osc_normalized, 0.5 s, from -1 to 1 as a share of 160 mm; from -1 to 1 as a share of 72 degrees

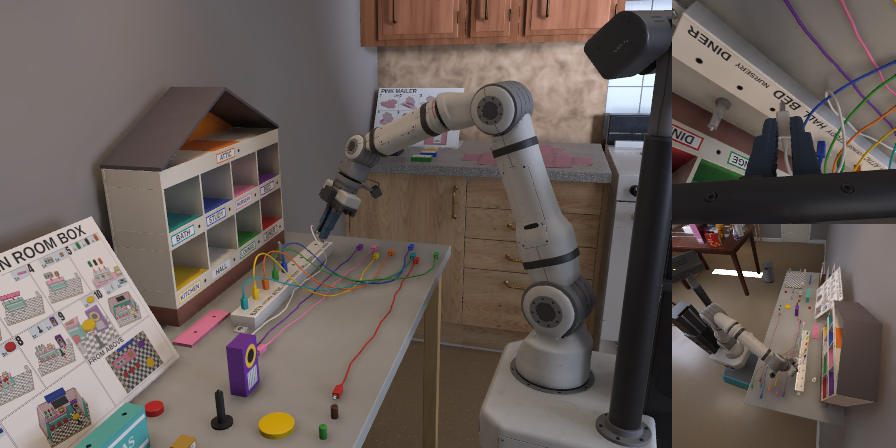R 622 -78 95, 40 27 -88, -78 60 -17, 11. Base. Camera -14 1152 562, 42 -86 -31, -90 -43 -3

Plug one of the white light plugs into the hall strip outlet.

[0.187, 0.322, -0.086, 0.283, -0.131, -0.156, 1.00, 0.000, 0.000, 0.000]
